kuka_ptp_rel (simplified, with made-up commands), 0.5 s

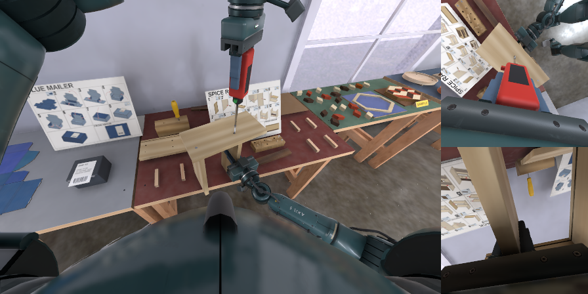R joints 15 30 -57 99 -79 -26 110, 497 -37 937, 88 48 2, -48 88 1, 16. L joints 118 0 -96 62 117 -98 124, 477 -47 1239, 0 0 -100, -87 49 0, 42. Torso joints 479. Base. Head 0 49. Camera 108 0 1404, 66 0 -75, 0 -100 0

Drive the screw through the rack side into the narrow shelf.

R: PTP_REL {A1 0.02, A2 0.04, A3 -0.06, A4 0.03, A5 -0.01, A6 -0.06, A7 0.02}
R: GRIP(0.0)
L: PTP_REL {A1 -0.12, A2 0.09, A3 -0.04, A4 0.27, A5 -0.10, A6 0.17, A7 0.13}
L: GRIP(31.7)
